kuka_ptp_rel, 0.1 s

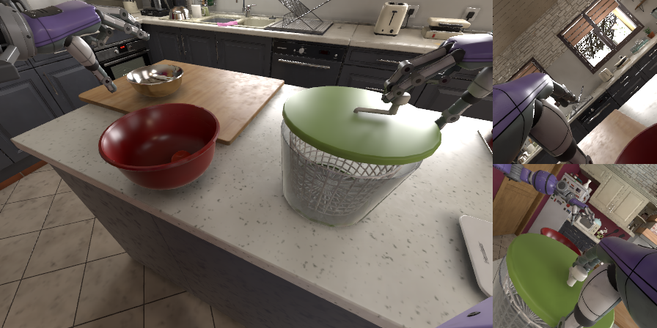R joints 35 140 -44 102 -151 -69 -116, 376 -388 228, 24 33 -91, 50 77 41, 85, tips 15 -4 125, 24 99 126, 6 94 126, -10 43 56. L joints 114 43 -69 87 103 -31 -25, 657 51 266, 47 -47 -75, -37 66 -65, 96, tips 15 12 123, 24 -106 124, 6 -106 126, -10 -40 66. Torso joints 405. Camera 174 -27 391, 69 -24 -68, -33 -94 0

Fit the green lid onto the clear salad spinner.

R: PTP_REL {A1 0.08, A2 0.03, A3 -0.09, A4 0.07, A5 -0.01, A6 -0.01, A7 -0.04}
R: GRIP(70.8)
